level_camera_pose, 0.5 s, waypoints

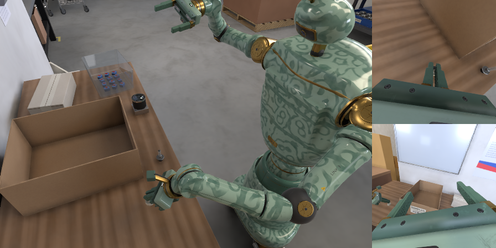R -74 300 894, -83 9 -55, -54 -38 75, 110. L -124 697 409, -66 72 21, 30 0 95, 6. Camera 779, 0 68 74, 100 0 0
R482575474417509445446462575110 L469674352434572521530500595006

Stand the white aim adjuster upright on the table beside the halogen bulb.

R481575474 L471676379434572521530500595000
